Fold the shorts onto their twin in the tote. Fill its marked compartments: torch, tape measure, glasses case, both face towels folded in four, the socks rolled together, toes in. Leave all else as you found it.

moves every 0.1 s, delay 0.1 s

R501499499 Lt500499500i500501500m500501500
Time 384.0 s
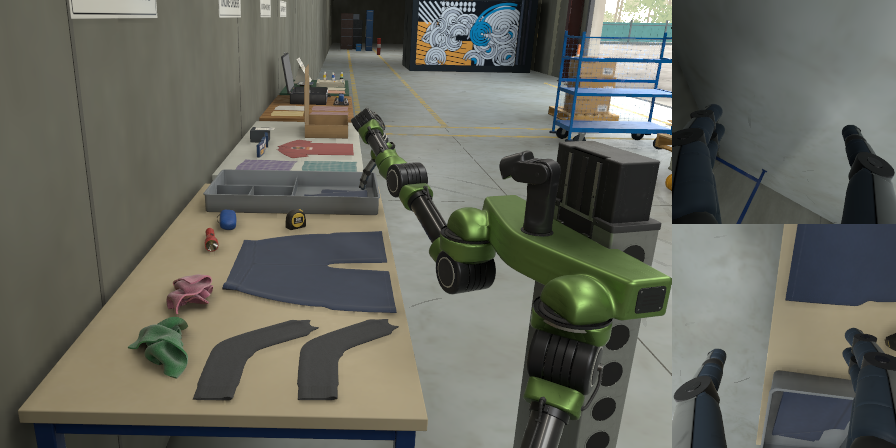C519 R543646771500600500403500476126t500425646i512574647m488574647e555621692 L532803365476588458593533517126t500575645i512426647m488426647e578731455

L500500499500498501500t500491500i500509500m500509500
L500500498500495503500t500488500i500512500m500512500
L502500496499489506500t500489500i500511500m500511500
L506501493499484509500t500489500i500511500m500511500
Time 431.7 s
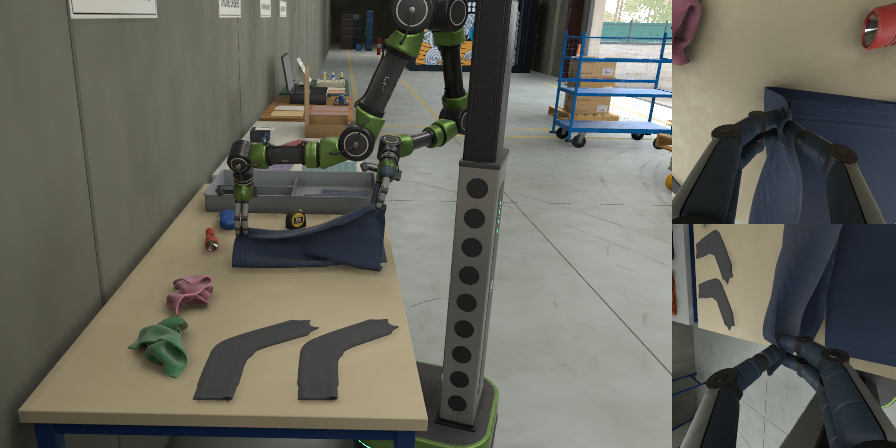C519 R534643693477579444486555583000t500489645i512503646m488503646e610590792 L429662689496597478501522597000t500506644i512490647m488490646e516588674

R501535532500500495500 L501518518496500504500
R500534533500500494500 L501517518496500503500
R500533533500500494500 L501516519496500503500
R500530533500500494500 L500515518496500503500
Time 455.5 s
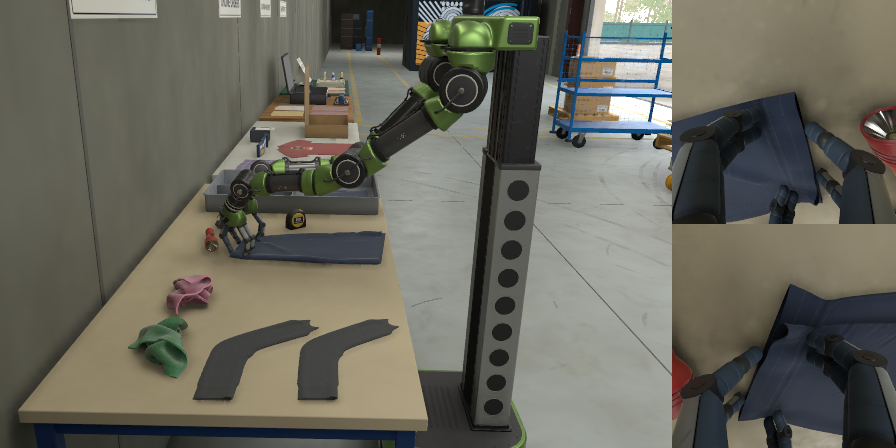C519 R428684730510599496594492532048t500467645i512532646m488532646e524618750 L424684703511599503414509551048t500532645i512467646m488468646e513607669

R505503501500500498500i500496500 L505503498499500498500m500505500
R506503501t500504500i500496500m500495500 L506503497499500498500t500495500i500505500m500505500
R506503502501500497500t500504501i500496501 L507503497499500497500t500495500i500505500m500505500
R506503502i500496501m500495500 L507503497499500497500i500505500m500505500
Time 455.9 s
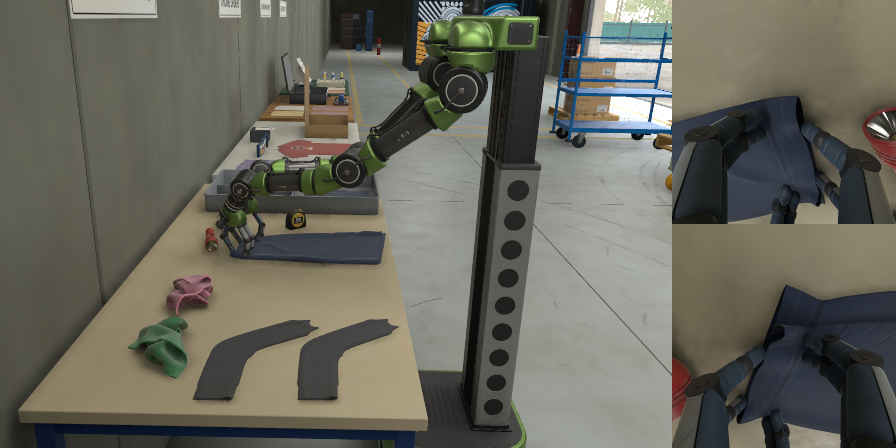C519 R428684730511599496594491532039t500472645i512528646m488527646e524618750 L424684703513599502414510551038t500527645i512471646m488473647e513607669

R506503502501500497500t500504500i500496500m500495500 L507503497499500497500t500496500i500505500m500505500
R507503501501500497500t500505500i500495500m500495500 L507503497499500497500t500496500i500505500m500505500
R507503502501500497500i500495500m500495500 L507503497499500497500t500496500i500505500m500505500
R507503502501500497500t500504500i500496500m500495500 L507503497499500497500t500496500i500505500m500505500
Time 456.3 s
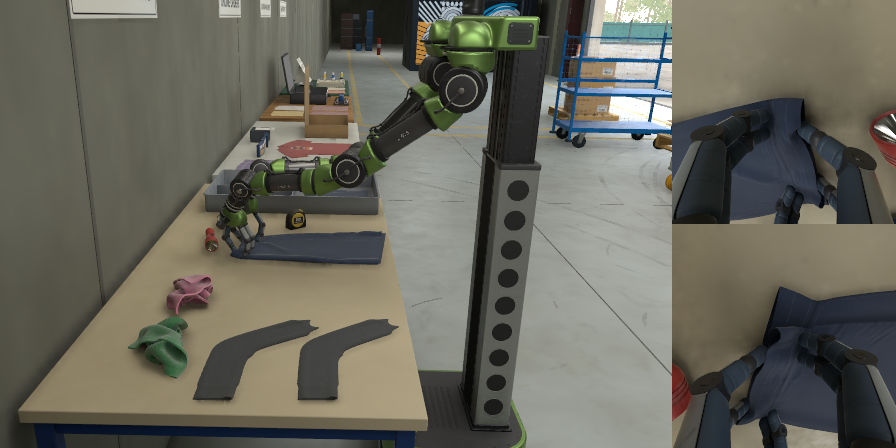C519 R429684731513599496594488532030t500476645i512523646m488521646e524618750 L425684702515599501415513551028t500523645i512476646m488478647e513606669

R507503502501500497500t500504500i500495500m500495500 L507502497498501497500t500496500i500504500m500505500
R507503502501500497500t500504500i500495500m500495500 L507502497t500496500i500505500m500506499
R507503502501500497500t500504500i500496500m500495500 L507502497498501497500t500496500m500506499
R507503502501499497500t500504500i500496500m500495500 L506502497t500496500i500504500m500505500
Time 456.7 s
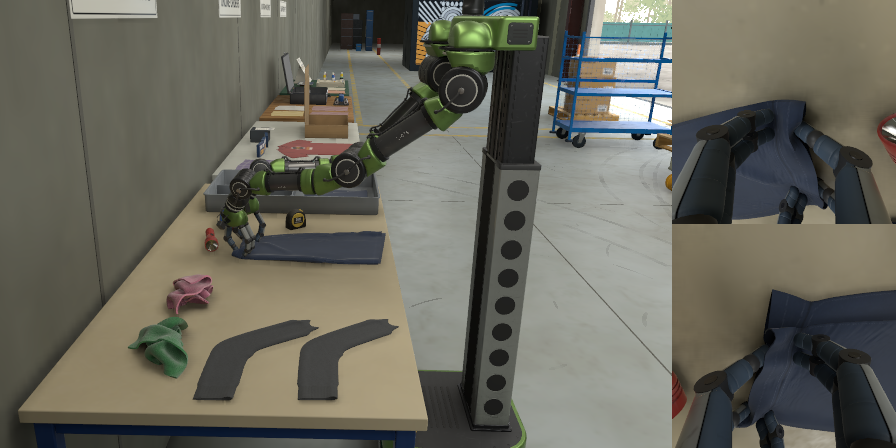C519 R431684731516599497594486532021t500479645i512518646m488516647e524618750 L426684702517598499415515551020t500519645i512481646m488484647e513606669

R507503502501499497500t500505500i500495500m500495500 L507502496499500497500t500496500i500505500m500505500
R507503502501500496500m500494500 L507502496499500497500t500496500m500505500
R506503502501500497500t500505500i500495500m500494500 Lt500500501i500505500m500506500
Rt500500499i500495500m500494499 Lt500501500i500505500m500506500
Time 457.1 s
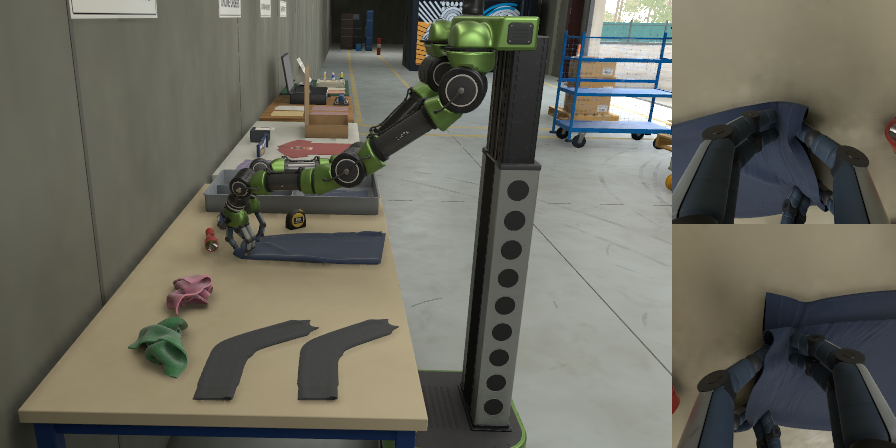C519 R432684731518598498593483532015t500481646i512514647m488512647e524618750 L428684701520598499416518551014t500518646i512485647m488488647e513606669

Ri500495500m500493499 L504503497499500499500i500505500m500506500
Ri500495500m500493499 Li500506500m500507499
R503503502t500500501i500494500m500493499 L503503498i500506500m500508499
Rt500499500i500494500m500493499 Li500507499m500508499
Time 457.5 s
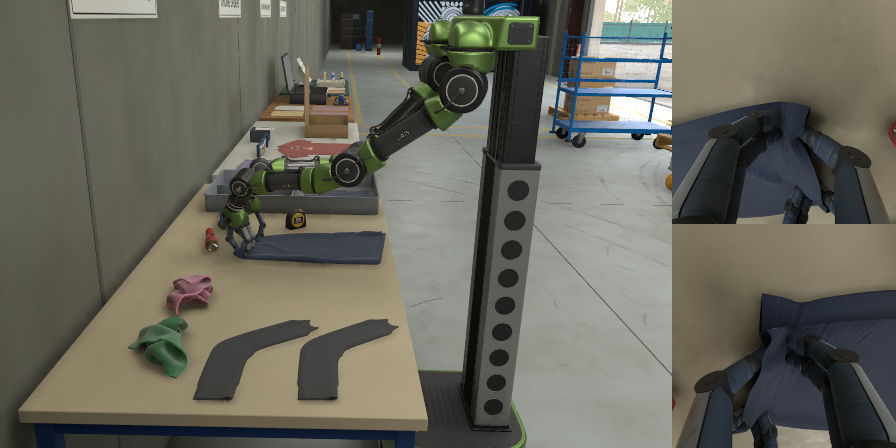C519 R433684731519598498593482532013t500479645i512511647m488508648e524618750 L428683701520598498416519551012t500520646i512489647m488493648e513606669

Ri500494499m500493499 Li500507499
Ri500493499 Li500507499
Ri500493499 Li500507499
Rt500501500i500496500m500497499 Lt500489496i500510496m500511495
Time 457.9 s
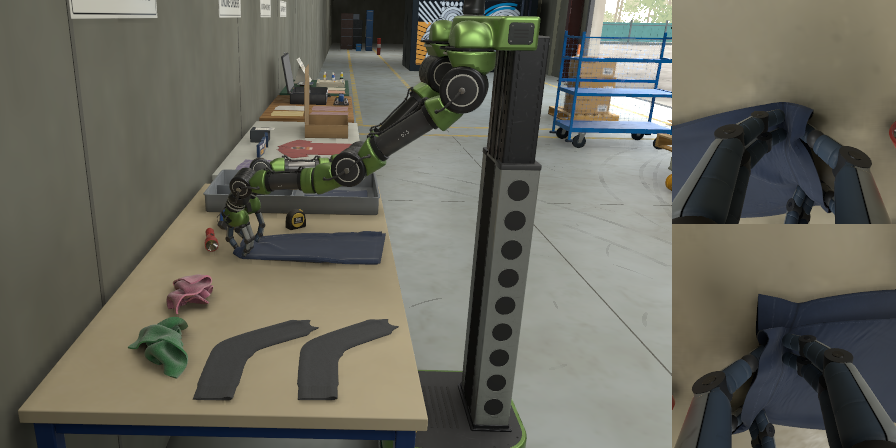C519 R433683732519598498593482532012t500476646i512506647m488504648e524618750 L428683701521598498416519551009t500520646i512493648m488497648e512606669

Rt500512497i500491496m500489495 Lt500478490i500517491m500519490
Rt500523491i500483491m500481490 Lt500471485i500523487m500524486
Rt500531485i500478486m500476485 Li500520488m500523486
Ri500481489m500478487 L502502498
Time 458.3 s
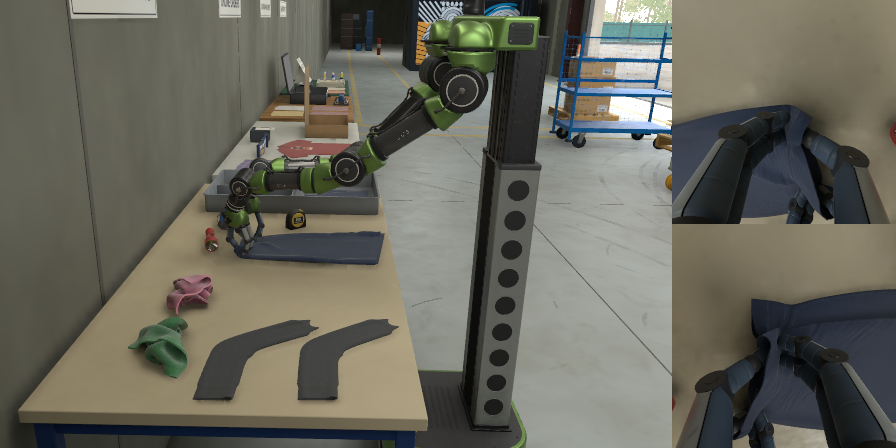C519 R433684731519598498593482532002t500481644i512501645m488500646e524617750 L428684701521598498416519551000t500515643i512499645m488500647e512605669

R503501501 L503500498
R503497501500500500500t500525488 L504496498500501501500i500517490
R503492501500500501500 L504491498500501502500
R504486500500500502500 L505486498501502503500
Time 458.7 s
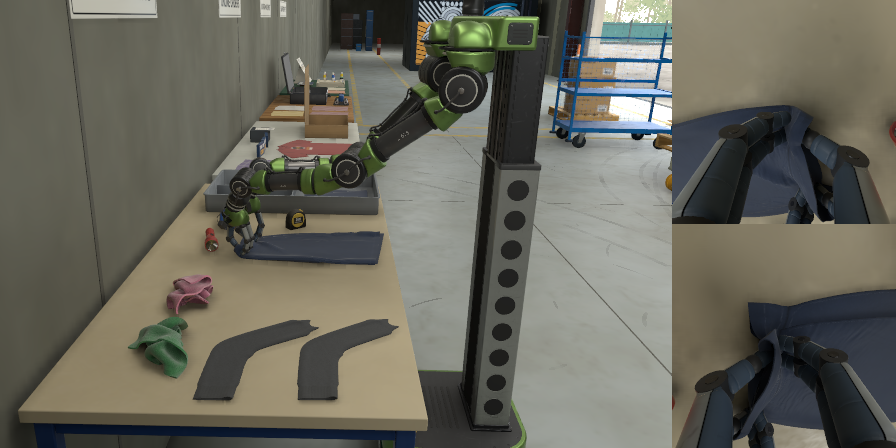C519 R433683731520598498593482532000t500482644i512500644m488500646e524618750 L428683701520598498416519551000t500515643i512499645m488500647e513607669

R504481500499500502500 L506482498
R505477499499499503500 L508478498502501503500
R505472498498497503500 L509472497502500503500
R506467497498495504500 L511467497502499504500
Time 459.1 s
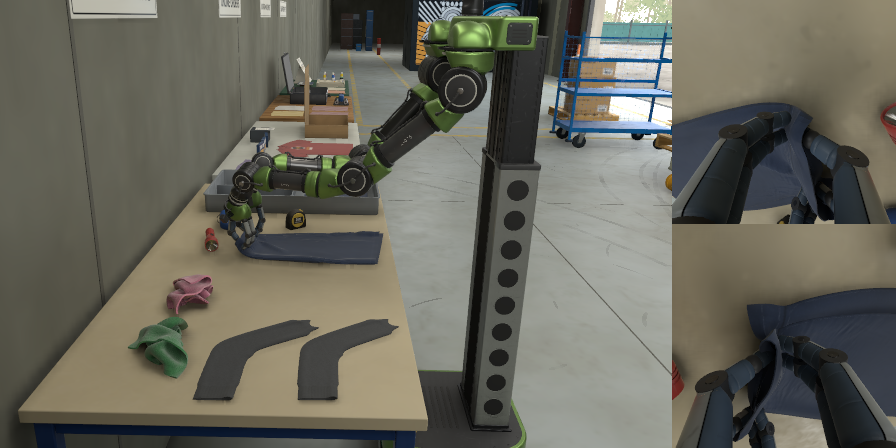C519 R434677731517599497593485533000t500482643i512500644m488500646e526620750 L430677701517598499417515553000t500515643i512499644m488500647e518612668

R507463496498493504500 L512463495502498504500
R508462495498493504500 L514463494503497504500
R509463495498493504500 L515463493503497503500
R509464494497493503500 L515465492503497503500
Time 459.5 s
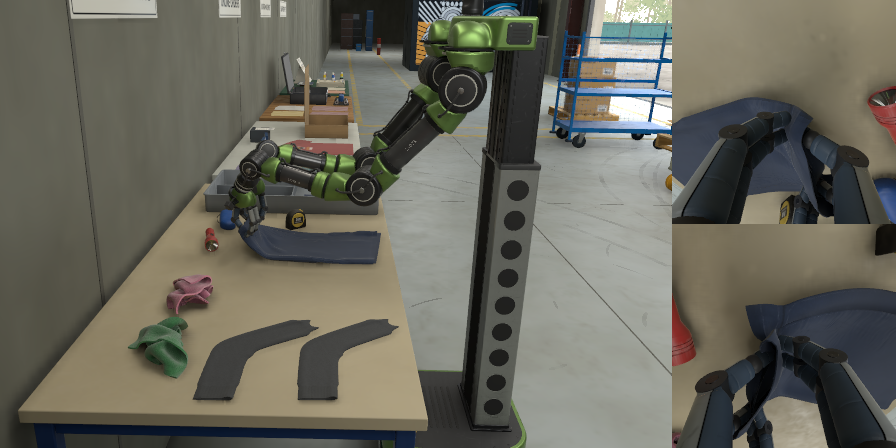C519 R435666730512599496591490540000t500482643i512500644m488500646e529622751 L433666699513599503415509551000t500515643i512499644m488500647e524618665

R508470494497494503500 L513470493502498502500
R506477496498496502500 L510477494502498502500
R504486497 L507487496
R502493499
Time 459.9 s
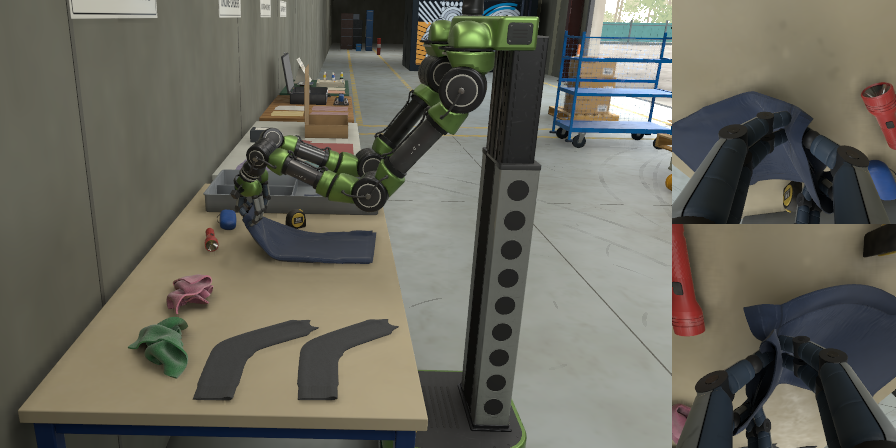C519 R438657728509599494589494546000t500482643i512500644m488500646e531623751 L437657697509599506413505549000t500515643i512499644m488500647e528622663

R502497500500499500500
hold
L501499500
hold
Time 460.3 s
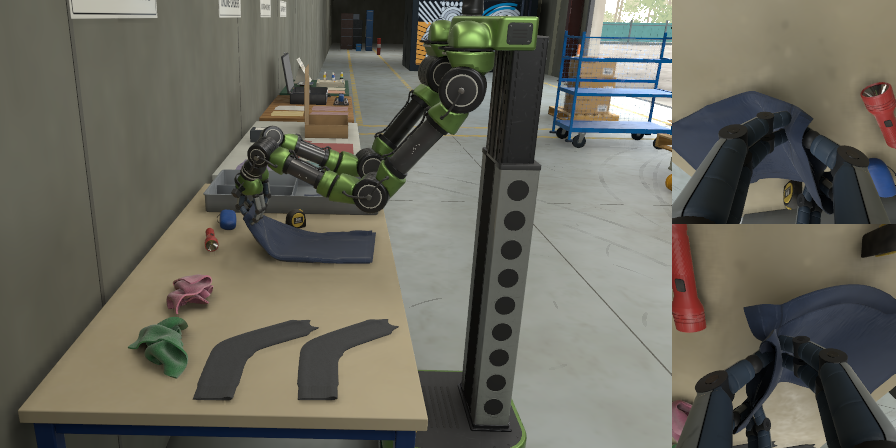C519 R438656728509599494588494547000t500482643i512500644m488499646e531623751 L437656697509599506413505549000t500515643i512499644m488500647e528623663

R501498500 L501498499
R502494499 L503494498
R504488497499499501500 L504488496500501501500
R507480495499498502500 L507480495501502502500
R509473494498497502500 L509472493501503502500
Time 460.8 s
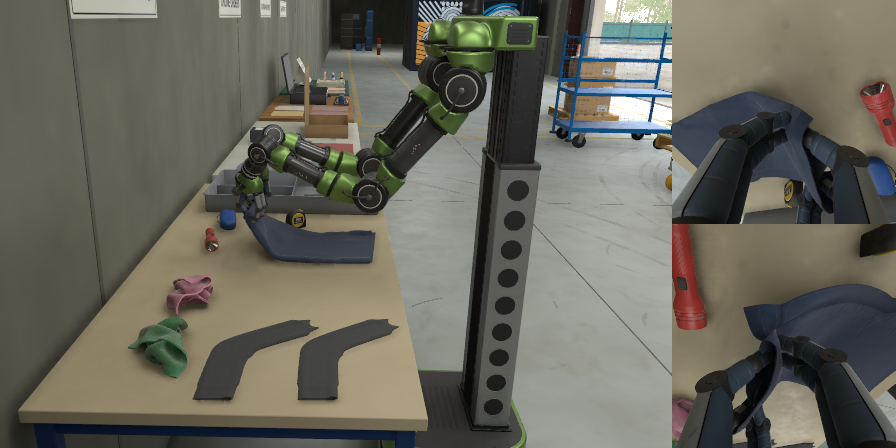C519 R438654727509599494588495547000t500482643i512500644m488499646e531623750 L438654696509599506413505550000t500515643i512499644m488500647e528623663

R511464492498496502500 L511464491502504502500
R512458491498495503500 L512458490502505502500
R512453491498495503500 L512454490502506503500
R511452492498495503500 L511452492502506503500
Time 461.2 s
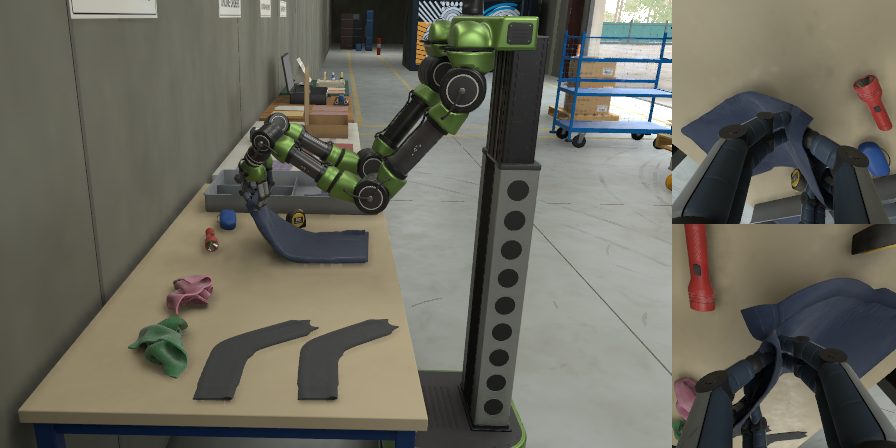C519 R441643724506600492586499551000t500482643i512499644m488499646e531623750 L441642693507599508416501553000t500515643i512499644m488500647e529623662

R510450494497495503500 L510451494502505503500
R508449496497495503500 L509450496502504503500
R507449498497495503500 L508450497502504503500
R507449498498496502500 L507450497502504503500
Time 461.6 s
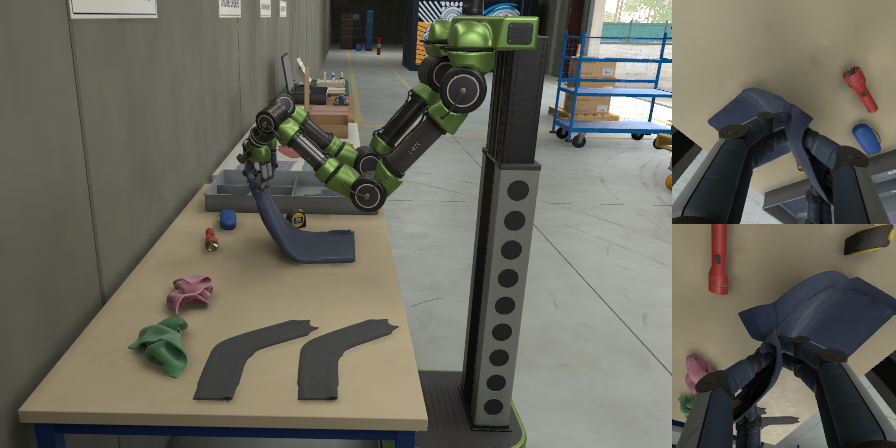C519 R444627722503599490583503556000t500483643i512499644m488499646e528621749 L443627691503599510419497558000t500514643i512499644m488500647e526621661

R507449499498496502500 L506449498502505503500
R506449498498496503500 L506450498502505503500
R505450499498496503500 L506449498502504503500
R505451499498496503500 L505451498502504503500
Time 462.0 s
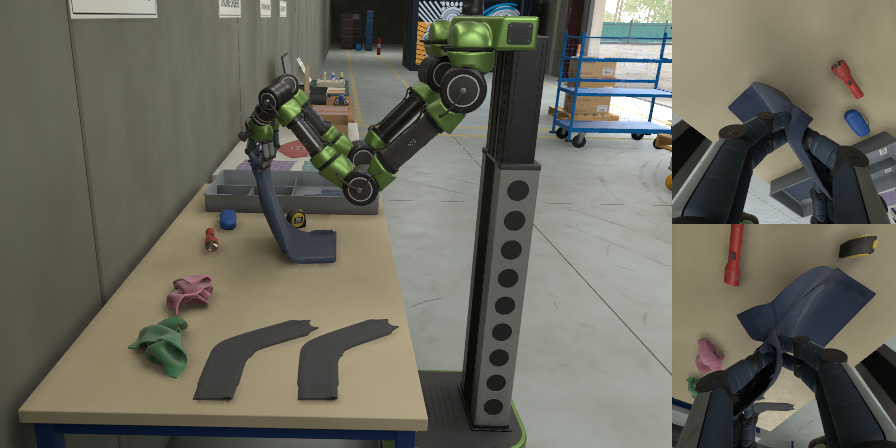C519 R445610722500599488580507560000t500483643i512499644m488499646e522616748 L445610690500599512422493562000t500514643i512499644m488500647e521617661

R504455500498496502500 L504455499
R504461500498497502500 L503462499501503502500
R502470500499497502500 L502470500501503501500
R502477500 L502478500501502501500
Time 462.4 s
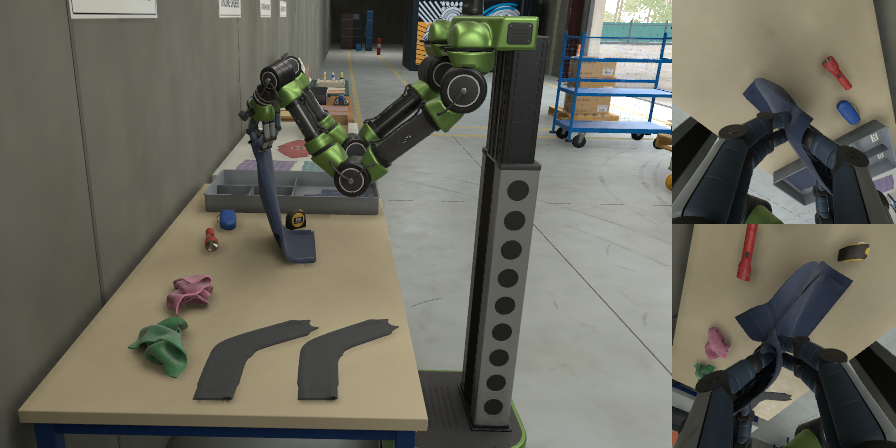C519 R446596721498599486577511563000t500483643i512499644m488500646e516610748 L446596690498599514425489565000t500514643i512499644m488500647e515610661

L502486500
R501492500
R501497500499500500500
hold
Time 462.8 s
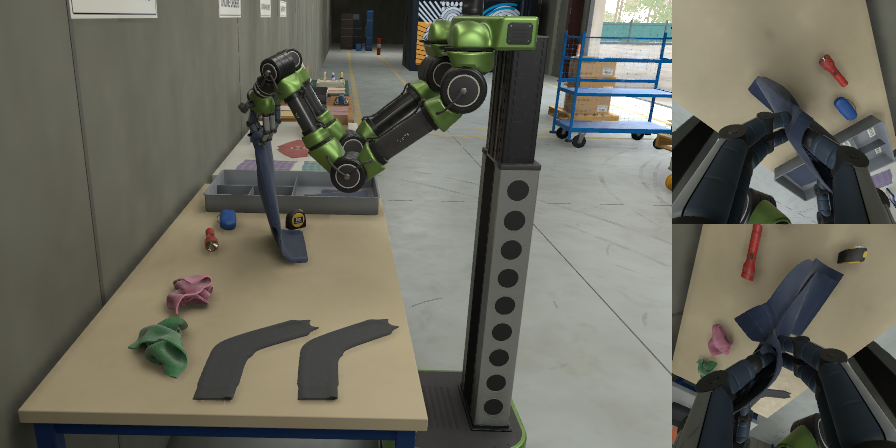C519 R446592721497599486576511564000t500483643i512499644m488500646e514607748 L446592690498599515425489566000t500514643i512499644m488500647e512607661

hold
hold
L501499500
R502495500e499496500 L501496500e500496499
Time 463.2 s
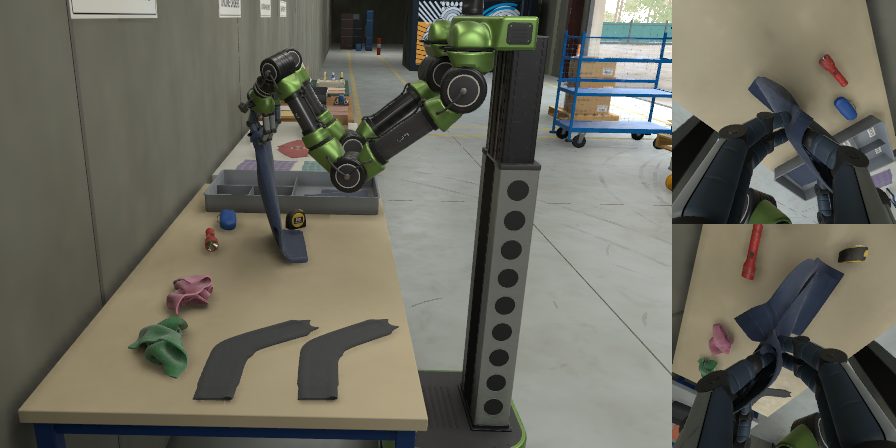C519 R446592721497599485576512564000t500483643i512499644m488500646e514607748 L446592690498599515425489566000t500514643i512499644m488500647e512607661

R502490500e499490500 L501490500e500490499
R502482500e499482500 L501483500e500483499
R502475500e499476500 L502476500e499476500
R502469500e497470500 L502469500e498471500
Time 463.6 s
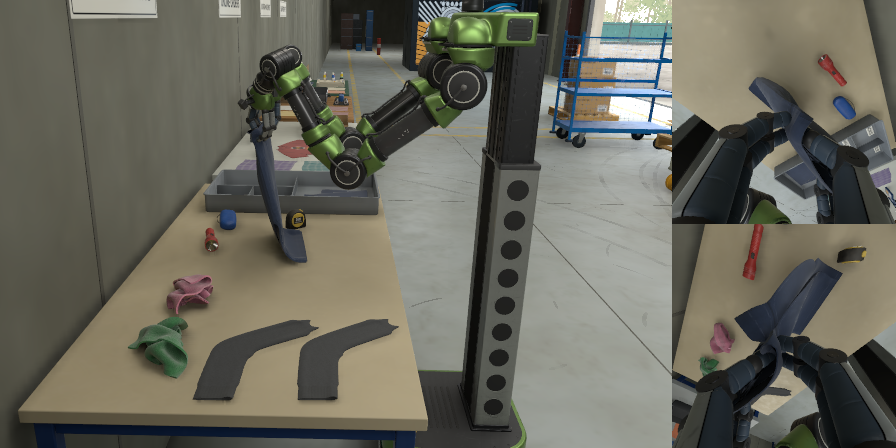C519 R446589721497599485576512564000t500483643i512499644m488500646e514605748 L446589690498599515425489566000t500514643i512499644m488500647e512605661

R502466500e496468500 L502466500e497469500
R501467500e497469500 L502468500e497470500
R501470500e498471500 L501471500e498472500
R501473500e499472500 L501473500e500473499
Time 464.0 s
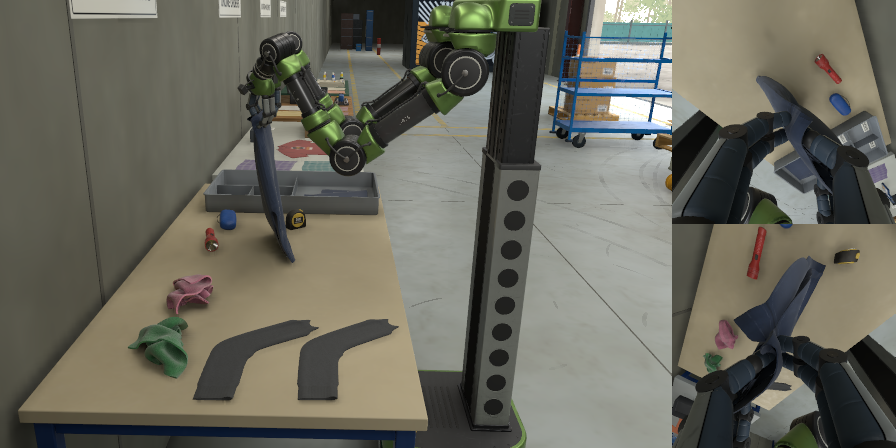C519 R446578721497599485576512564000t500483643i512499644m488500646e513595748 L446578690498599515425489566000t500514643i512499644m488500647e511596661

R501471500e499471500 L501471500e499471499
R502472500e500471500 L502472500e500472499
R502471501e499471500 L502471500e500472499
R502471501e499471500 L502472500e500472499
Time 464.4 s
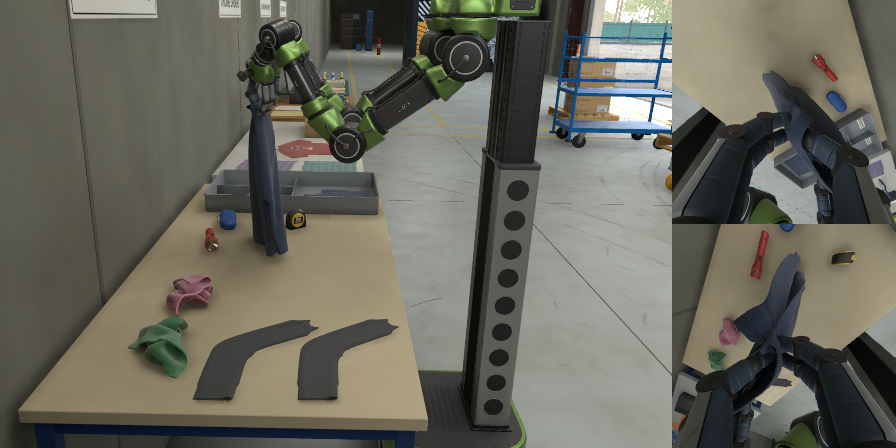C519 R446570721497599485576512564000t500483643i512499644m488500646e513586748 L446569690498599515425489566000t500514643i512499644m488500647e511587661

R502471500e499471500 L501472500e499472499
R501471500e499471500 L501472500e499472499
R501471500e499471500 L501472500e499472499
R501472500e499471500 L502471499e499472499
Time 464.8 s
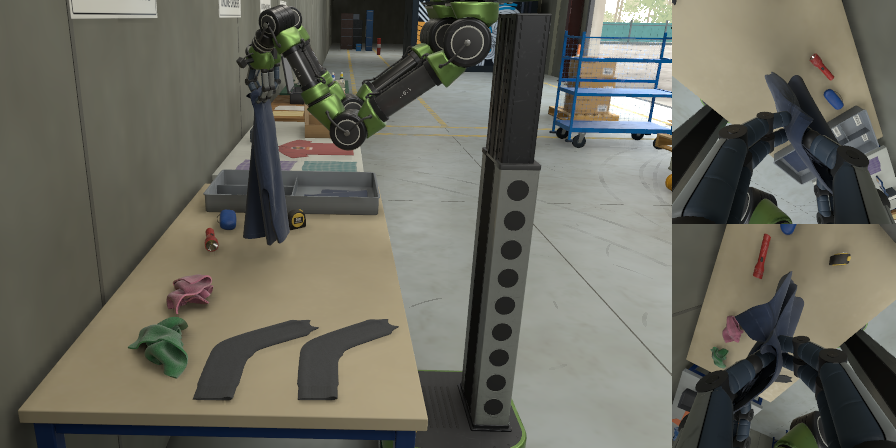C519 R446561721497599485576512564000t500483643i512499644m488500646e513577748 L446561690498599515425489566000t500514643i512499644m488500647e511578661

R502472500e499472500 L502472500e500472499
R502472500e499472500 L502471500e499472499
R502473500e500473500 L502474500e500474500
R502478500e502476501 L502478500e502476499
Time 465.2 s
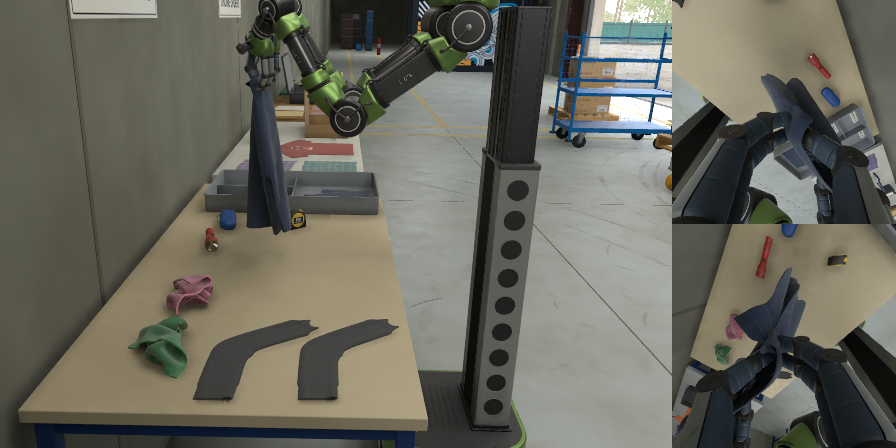C519 R446552721497599485576512564000t500483643i512499644m488500646e513568748 L446551690498599515425489566000t500514643i512499644m488500647e511569661

R502485500e502483501 L502486500e503483499
hold
hold
L501498500
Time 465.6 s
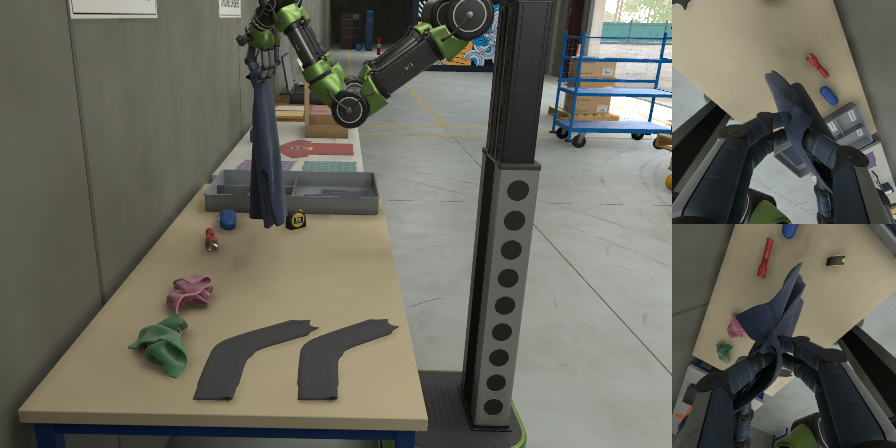C519 R446547721497599485576512564000t500483643i512499644m488500646e514562748 L446547690498599515425489566000t500514643i512499644m488500647e512563661

hold
hold
hold
hold
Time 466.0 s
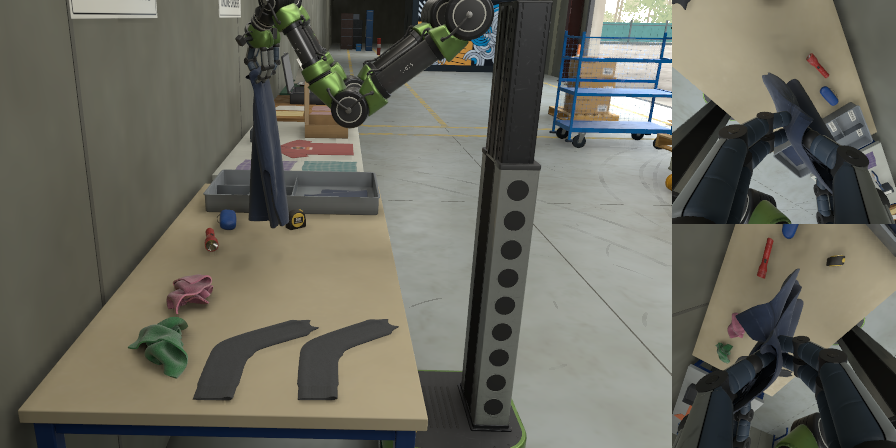C519 R446547721497599485576512564000t500483643i512499644m488500646e514562748 L446547690498599515425489566000t500514643i512499644m488500647e512563661

hold
B499497500
B498491500
B496483500
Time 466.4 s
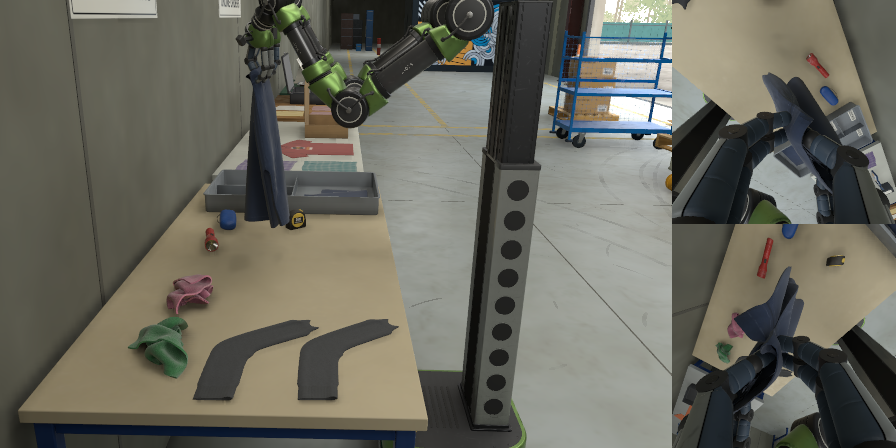C519 R446547721497599485576512564000t500483643i512499644m488500646e514562748 L446547690498599515425489566000t500514643i512499644m488500647e512563661

R502498504 B494475501
B492468501
B491461500
B489455500
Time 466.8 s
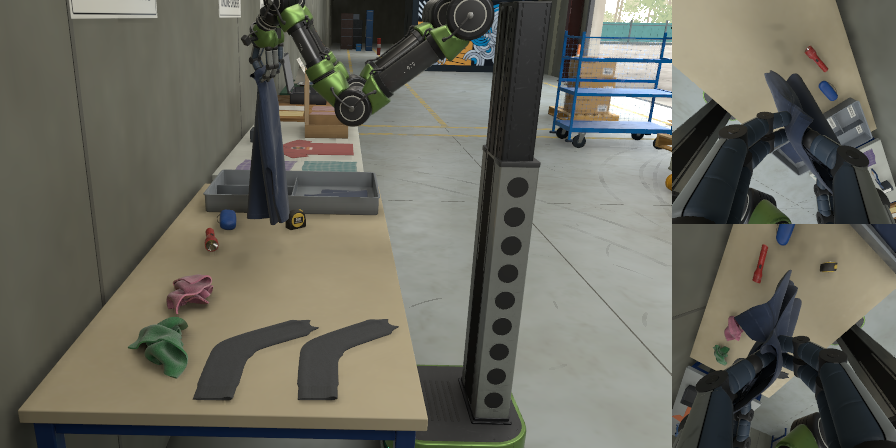C519 R449547732497599485576511564000t500483643i512499644m488500646e517562757 L449547701498599515425488565000t500514643i512499644m488500647e515562671

B488450501
B487445501
B486440501
B484436501
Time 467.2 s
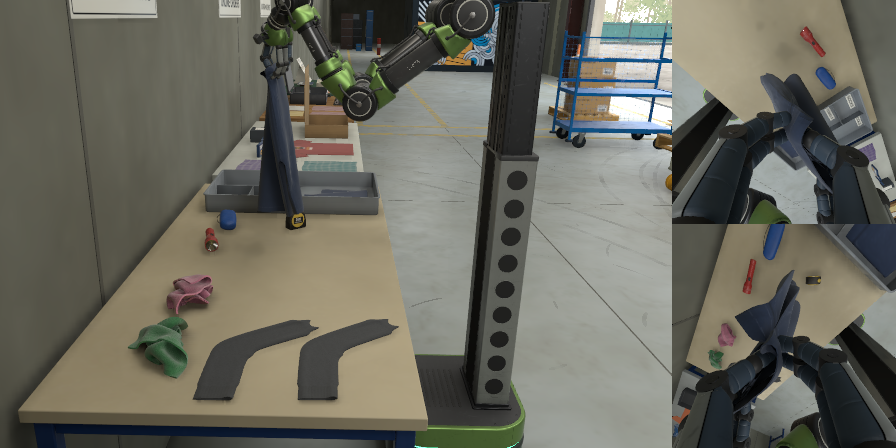C519 R455547753497599485576511564000t500483643i512499644m488500646e522562777 L454547722498599515425488565000t500514643i512499644m488500647e520563690

B484434501
B483431501
B483430501
B483429501
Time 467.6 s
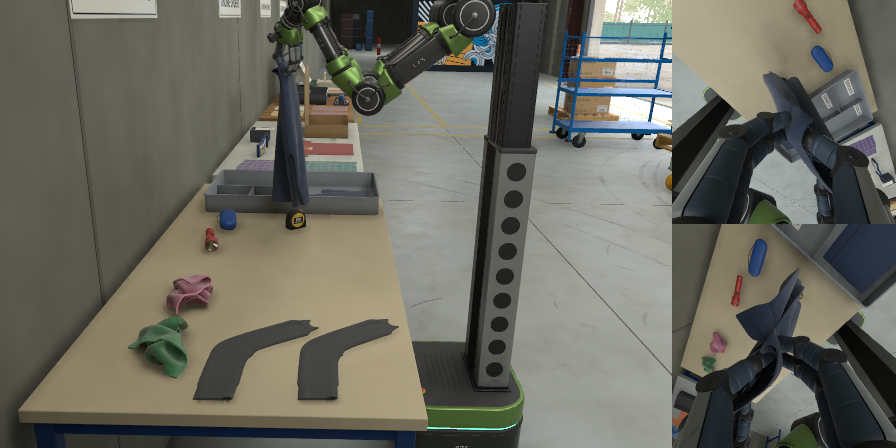C519 R462547780497599485576512564000t500483643i512499644m488500646e529562804 L462547749498599515425489565000t500514643i512499644m488500647e527563717

B483430501
B483430501
B484432501
B485435501
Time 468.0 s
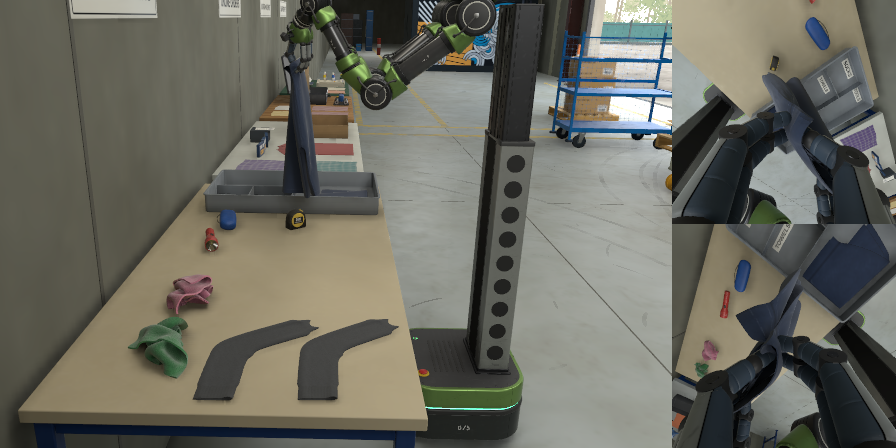C519 R469547809497599485576512564000t500483643i512499644m488500646e536562833 L469547778498599515425489565000t500514643i512499644m488500647e535562746

B485439501
B486443501
B487447501
B489453501
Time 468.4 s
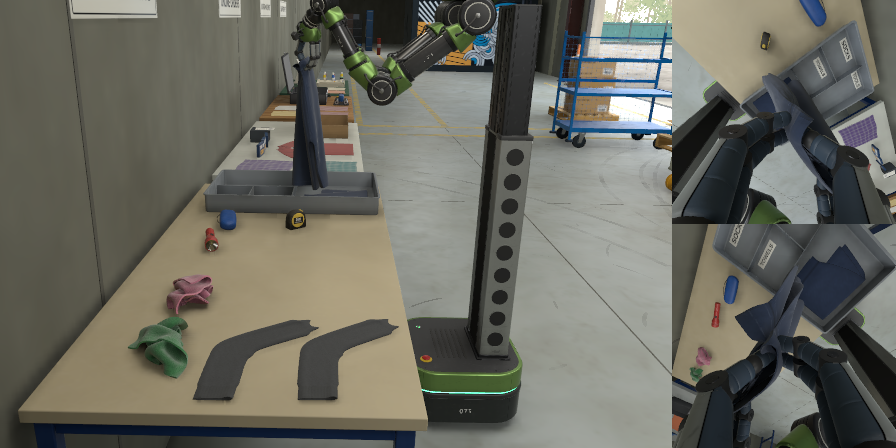C519 R476547834497599485576512564000t500483643i512499644m488500646e542562858 L476547803498599514425489565000t500514643i512499644m488500647e541562771

B490459500
B492466500
B493472500
B495480501
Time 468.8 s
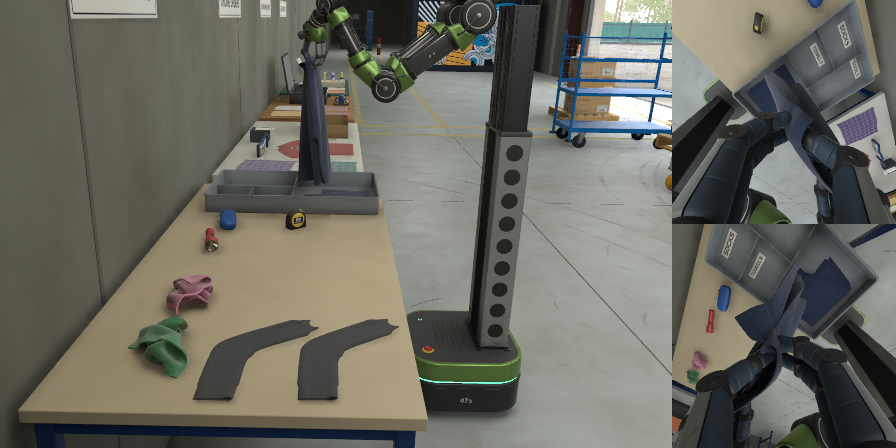C519 R480547850497599485575512565000t500483643i512499644m488500646e547562875 L480547819498599514425489565000t500514643i512499644m488500647e546562788

B497487500
hold
hold
hold
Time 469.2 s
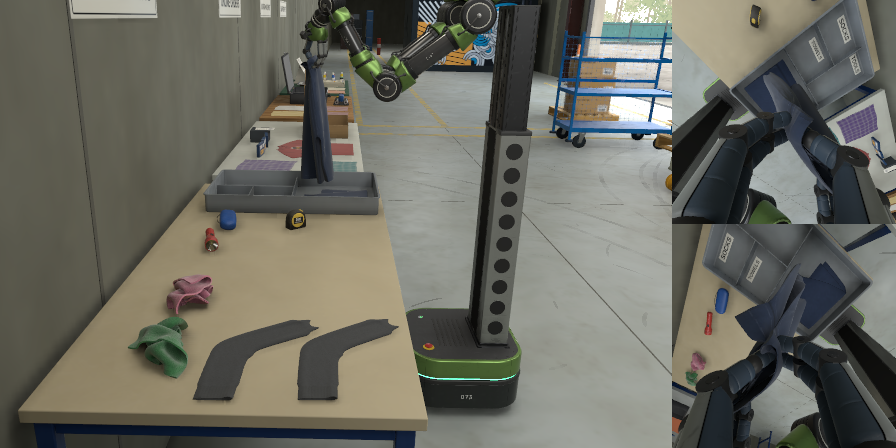C519 R481547854497599485575512565000t500483643i512499644m488500646e548562881 L481547823498599514425489565000t500514643i512499644m488500647e547562794

B500499500
R502500501 L502500501
R503505503e499505500 L503505503e499505500
R502513503e499514500 L503513503e499514500
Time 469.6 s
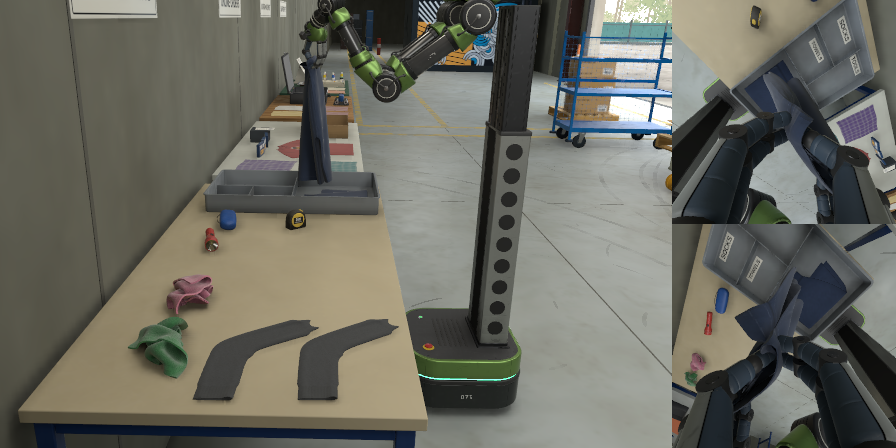C519 R481547853497599485575511565000t500483643i512499644m488500646e548562881 L481547822498599515425489565000t500514643i512499644m488500647e547562794

R502523501e499523500 L502523501e500523500
R501529499e500528501 L501530499e500528499
R501532498e501530501 L500532498e501530499
R501529499e500528500 L501530498e500529499
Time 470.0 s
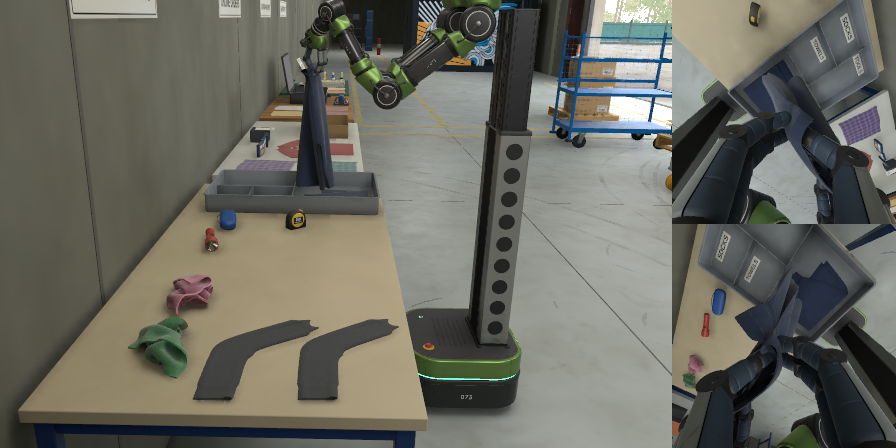C519 R481555854497599485576512565000t500483643i512499644m488500646e549569882 L481555823498599515425489565000t500514643i512499644m488500647e548569795

R502522500e497524500 L502522499e497524500
Re496515500 L502512501e496515500
L502504501
hold
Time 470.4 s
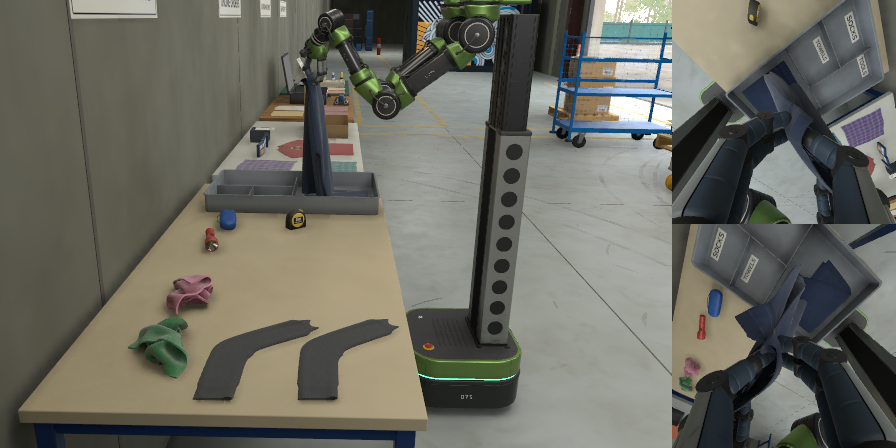C519 R481563854497599485575512565000t500483643i512499644m488500646e548577882 L481562823498599515425489565000t500514643i512499644m488500647e548578794

hold
hold
R498502504500501500500 L499501503
R495504509501501499500 L495504508499500499500
